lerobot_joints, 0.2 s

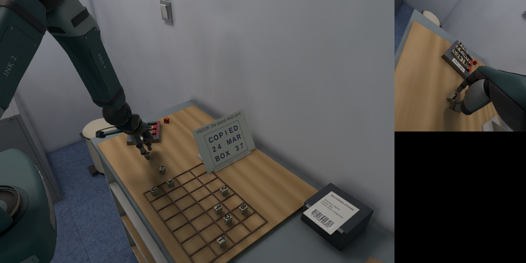R joints -33 44 123 -21 -21, 462 259 45, 10 -20 -98, 65 76 -9, 16, tips 15 25 125, 15 68 126, 6 44 74. Torso joints 716. Base. Camera 207 -482 655, 43 69 -58, 82 -57 -6
{"j1.pos": -32.6, "j2.pos": 44.0, "j3.pos": 122.9, "j4.pos": -20.6, "j5.pos": -21.3, "grip.pos": 16, "thumb_x.pos": 15.0, "thumb_y.pos": 25.1, "thumb_z.pos": 124.7, "index_x.pos": 15.5, "index_y.pos": 68.2, "index_z.pos": 125.7, "middle_x.pos": 6.1, "middle_y.pos": 43.6, "middle_z.pos": 74.1, "t1.pos": 716.5, "forward.pos": 0.0, "left.pos": 0.0, "turn_left.pos": 0.0}

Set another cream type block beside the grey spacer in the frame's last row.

{"j1.pos": -32.5, "j2.pos": 45.4, "j3.pos": 122.5, "j4.pos": -21.7, "j5.pos": -21.5, "grip.pos": 16, "thumb_x.pos": 14.9, "thumb_y.pos": 25.3, "thumb_z.pos": 124.7, "index_x.pos": 14.5, "index_y.pos": 68.1, "index_z.pos": 125.6, "middle_x.pos": 6.0, "middle_y.pos": 43.7, "middle_z.pos": 73.4, "t1.pos": 716.5, "forward.pos": 0.0, "left.pos": 0.0, "turn_left.pos": 0.0}
